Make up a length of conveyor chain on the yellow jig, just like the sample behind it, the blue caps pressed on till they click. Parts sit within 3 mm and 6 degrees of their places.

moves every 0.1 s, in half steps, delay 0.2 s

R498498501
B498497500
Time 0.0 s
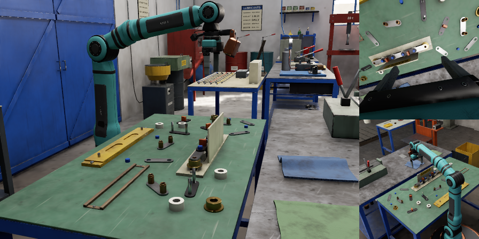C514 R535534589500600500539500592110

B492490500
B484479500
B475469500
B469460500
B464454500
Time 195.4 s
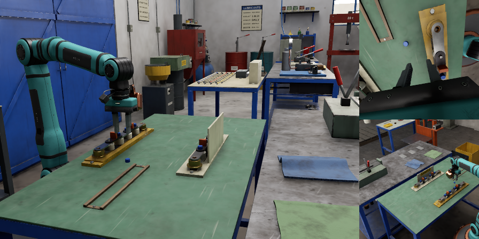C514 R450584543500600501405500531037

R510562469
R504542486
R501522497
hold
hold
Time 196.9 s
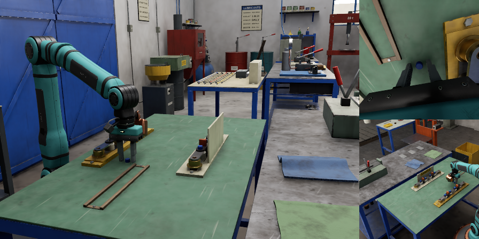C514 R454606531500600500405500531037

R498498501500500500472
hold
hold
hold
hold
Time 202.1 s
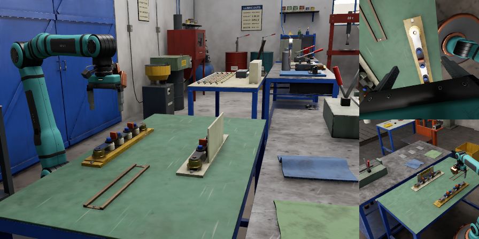C514 R434563552500600500405500531110

hold
hold
hold
hold
hold
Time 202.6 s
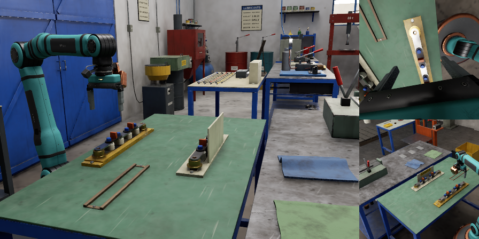C514 R434562552500600500405500531110

hold
hold
hold
hold
hold
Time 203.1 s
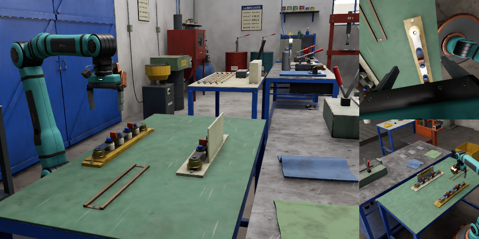C514 R434562552500600500405500531110

done
